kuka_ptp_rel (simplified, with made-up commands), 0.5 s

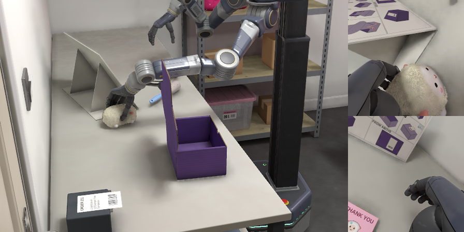R joints 48 54 -59 119 40 -100 32, 464 -180 166, 0 0 -100, 99 14 0, 85, tips 15 -3 125, 21 97 126, 4 97 125, -13 98 121, -28 98 106. L joints 43 66 -60 39 89 -63 -96, 674 366 36, 38 15 -91, -37 93 0, 49, tips 16 -17 124, 21 -80 126, 4 -81 125, -13 -80 122, -28 -78 110. Torso joints 558. Base. Camera 587 2074 792, -7 -91 -41, -100 9 -3

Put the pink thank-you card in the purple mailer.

R: PTP_REL {A1 0.04, A2 -0.02, A3 0.00, A4 0.05, A5 0.00, A6 -0.01, A7 -0.01}
L: PTP_REL {A1 0.82, A2 1.40, A3 0.30, A4 2.36, A5 -0.62, A6 -1.66, A7 2.62}
L: GRIP(33.6)
L: SET_thumb({thumb_x -0.2, thumb_y -1.7, thumb_z 0.3})
L: SET_index({index_x -0.1, index_y 1.5, index_z -0.1})
